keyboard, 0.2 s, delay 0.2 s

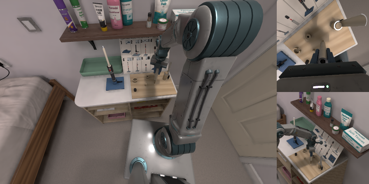R 139 507 498, 0 100 0, 92 0 -39, 25. Camera 1348, 0 84 54, 100 0 0

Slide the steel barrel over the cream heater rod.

> r18 w1 x25
